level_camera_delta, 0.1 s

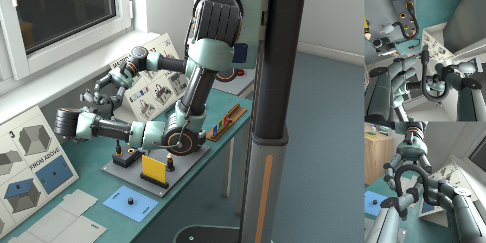R -273 718 1233, -48 24 -84, -84 -41 36, 3, tips 0 -9 145, 12 11 146, -12 11 147. L -259 757 1182, 25 47 85, -81 -37 45, 35, tips 0 26 145, 12 -25 147, -12 -25 147. Base. Camera 1744, 0 55 84, 100 0 0

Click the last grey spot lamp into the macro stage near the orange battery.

R500500500500500500497t500524486i500481491m500478489 L501502504500500500499t500500500i500500500m500499500 B500500500
